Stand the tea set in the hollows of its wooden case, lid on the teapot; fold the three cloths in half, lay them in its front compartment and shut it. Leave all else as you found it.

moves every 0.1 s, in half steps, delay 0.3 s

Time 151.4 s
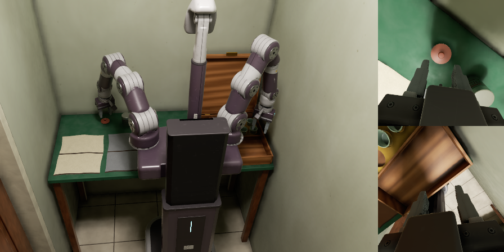C541 R602791580500600500592500462051e582669563 L399825635490598517585500553044e427713589

hold
hold
L500502500
L500506500500500498497
L498514502498500498500
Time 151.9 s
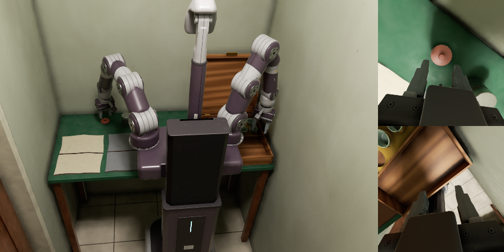C541 R602791580500600500592500462051e582670563 L399827635489598517585500553044e427714589

L495520505496500497497
L495528507496500497497
L495532507497500495497
L495530507497500495497
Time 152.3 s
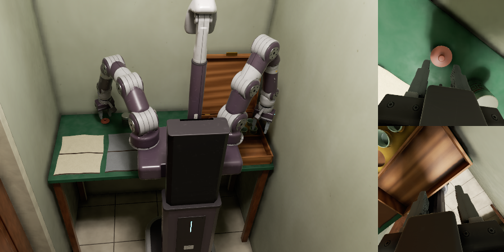C541 R602791580500600500592500462051e582669563 L398829636490598516585500553039e426716590

L495524505496500497497
L497518504496500499497
L498510502498500500497
hold
